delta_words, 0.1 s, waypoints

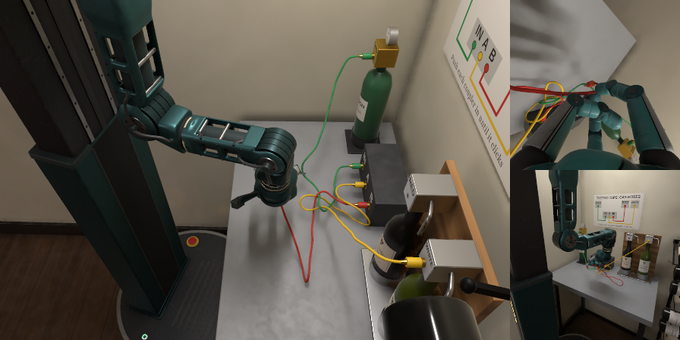R 31 736 602, 7 71 70, 5 -71 71, 14, tips 0 29 104, 8 5 147, -7 4 146. Base. Camera 1636, -2 76 65, 100 3 0

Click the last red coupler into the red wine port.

R left 1 down 1 tipaway 0 close 3t500500500i487493491m513493491 B500500500
